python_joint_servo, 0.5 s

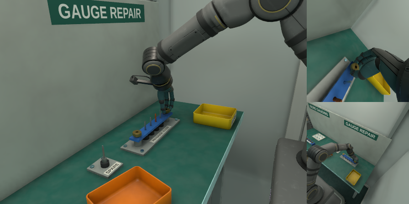R joints -9 33 -7 90 -38 63 110, 526 -75 853, 0 0 -100, 5 -100 0, 18, tips 13 24 104, 20 55 105, 5 55 104. Torso joints 461. Base. Camera 199 552 1142, 48 -80 -35, -86 -51 -3
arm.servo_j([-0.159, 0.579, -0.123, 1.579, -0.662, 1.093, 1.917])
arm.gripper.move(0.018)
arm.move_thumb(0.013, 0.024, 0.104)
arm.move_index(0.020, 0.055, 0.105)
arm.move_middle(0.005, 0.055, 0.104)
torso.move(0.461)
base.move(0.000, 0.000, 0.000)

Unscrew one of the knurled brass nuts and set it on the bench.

arm.servo_j([0.204, 0.304, 0.090, 1.991, -0.739, 0.299, 0.951])
arm.gripper.move(0.002)
arm.move_thumb(0.015, 0.048, 0.095)
arm.move_index(0.018, 0.043, 0.101)
arm.move_middle(0.005, 0.046, 0.101)
